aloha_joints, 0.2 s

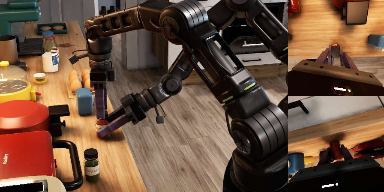R joints -5 44 12 115 -21 -24 -20, 601 96 913, 61 61 -50, -71 71 0, 40. L joints -27 44 -19 71 -6 71 -136, 599 92 978, 0 0 -100, 49 -87 0, 54. Torso joints 551. Camera -235 1171 1595, 49 -78 -39, -85 -53 0
[-0.476, 0.771, -0.339, 1.241, -0.111, 1.236, -2.366, 0.49, -0.086, 0.760, 0.215, 2.010, -0.363, -0.414, -0.344, 0.37, 0.551]

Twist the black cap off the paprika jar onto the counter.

[-0.471, 0.778, -0.337, 1.253, -0.112, 1.216, -2.364, 0.49, -0.086, 0.759, 0.215, 2.011, -0.364, -0.415, -0.344, 0.01, 0.551]
